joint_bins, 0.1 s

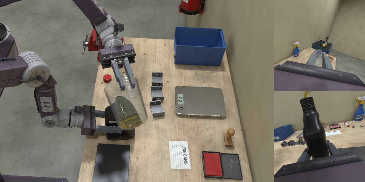R joints -41 100 83 -148 76 1, 534 50 80, 95 15 -28, 16 -99 0, 57. L joints 3 56 90 100 74 -147, 573 -31 386, 34 -93 -14, -94 -35 1, 22. Torso joints 919. Camera 615 -766 1145, -1 68 -73, 100 5 3

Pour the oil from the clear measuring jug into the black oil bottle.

128 128 128 128 128 128 110 129 129 128 128 130 127 1 128
